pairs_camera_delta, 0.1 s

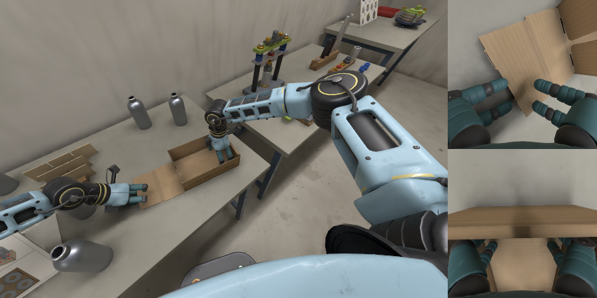R -19 25 688, 0 62 79, 48 69 -54, 86, tips 19 -51 131, 19 51 131, -19 51 131, -19 -52 131. L -285 168 585, 41 29 87, 90 -26 -34, 34, tips 19 23 110, 19 -27 112, -19 -22 109, -19 22 109. Base. Camera 573, 0 -62 -79

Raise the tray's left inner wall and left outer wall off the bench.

R: position x=+1 y=+8 z=+9 rotation rx=+0.1 ry=-0.3 rz=-0.3 grip=-2 thumb thumb_x=+0 thumb_y=+1 thumb_z=+0 index index_x=+0 index_y=-2 index_z=+1 middle middle_x=+0 middle_y=-1 middle_z=+1 ring ring_x=+0 ring_y=+3 ring_z=+0 | L: position x=+4 y=-6 z=+0 rotation rx=+4.8 ry=-1.2 rz=-1.4 grip=-16 thumb thumb_x=+0 thumb_y=+0 thumb_z=+0 index index_x=+0 index_y=+7 index_z=-2 middle middle_x=+0 middle_y=-1 middle_z=+0 ring ring_x=+0 ring_y=+0 ring_z=+0 | base forward=+0 left=+0 turn_left=+0.0
